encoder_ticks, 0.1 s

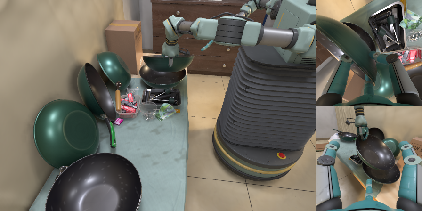R joints 11 89 -48 130 60 28 100, 419 -261 308, 71 71 -7, 64 -68 -35, 142, tips 0 -82 147, 71 41 147, -71 41 147. L joints 98 11 -110 62 138 -75 -15, 623 6 255, 5 -30 -95, -16 94 -31, 0, tips 0 8 145, 4 -5 141, -5 -5 142. Torso joints 116. Camera 564 949 763, 10 -75 -65, -99 -13 0
2169,3063,1499,3522,2734,2361,3184,142,0,-82,147,71,41,147,-71,41,147,3166,2178,799,2754,3614,1200,1873,0,0,8,145,4,-5,141,-5,-5,142,116

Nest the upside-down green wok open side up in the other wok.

2169,3063,1499,3522,2735,2362,3182,142,0,-82,147,71,41,147,-71,41,147,3135,2182,788,2811,3531,1351,1961,26,0,-17,126,-21,9,120,19,11,120,116
